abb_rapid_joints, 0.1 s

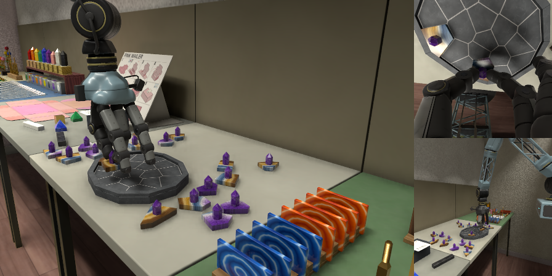R joints -23 43 -26 124 46 21 45, 588 -1 934, 1 -4 -100, 9 -100 4, 10, tips 0 -18 175, 30 95 176, 0 15 177, -30 94 176. Torso joints 646. Base. Camera 279 -646 1171, 65 70 -29, 74 -68 1
MoveAbsJ [-23.2,43.5,-25.9,123.7,45.8,21.3,45.1], vmax, fine, tool0;
g_MoveTo 9.7;
Set_thumb [0.0,-17.9,175.3];
Set_index [30.3,94.7,176.5];
Set_middle [0.0,15.1,177.4];
Set_ring [-30.3,94.2,176.3];
Set_torso [646.3];
Set_base [0.0,0.0,0.0];

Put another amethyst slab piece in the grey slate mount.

MoveAbsJ [-21.8,43.4,-24.5,125.4,46.6,19.6,43.7], vmax, fine, tool0;
g_MoveTo 0.0;
Set_thumb [0.0,-4.4,170.5];
Set_index [30.3,94.5,176.6];
Set_middle [0.0,-5.1,167.9];
Set_ring [-30.3,94.0,176.4];
Set_base [0.1,0.0,0.0];
